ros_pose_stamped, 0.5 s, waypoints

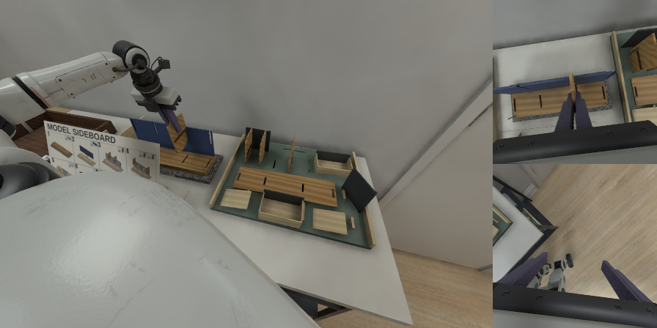R 329 -381 1121, 0 0 -100, -42 -91 0, 128. L 361 625 993, 25 13 -96, 47 -88 0, 5. Base. Head 43 45. Camera 129 54 1364, 52 48 -71, 68 -73 0
right_pose: {position: {x: 0.3291, y: -0.3811, z: 1.1207}, orientation: {x: -0.976, y: 0.217, z: 0.000, w: 0.001}}
right_gripper: {position: 0.1280}
left_pose: {position: {x: 0.3614, y: 0.6254, z: 0.9933}, orientation: {x: -0.960, y: -0.241, z: -0.139, w: 0.033}}
left_gripper: {position: 0.0055}
base: {forward: 0.0000, left: 0.0000, turn_left: 0.000}
head: {pan: 0.751, tilt: 0.784}

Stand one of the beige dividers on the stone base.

right_pose: {position: {x: 0.3302, y: -0.3800, z: 1.1207}, orientation: {x: -0.977, y: 0.211, z: 0.002, w: 0.002}}
left_pose: {position: {x: 0.3596, y: 0.6249, z: 0.9444}, orientation: {x: -0.963, y: -0.237, z: -0.126, w: 0.032}}
left_gripper: {position: 0.0000}
head: {pan: 0.749, tilt: 0.784}
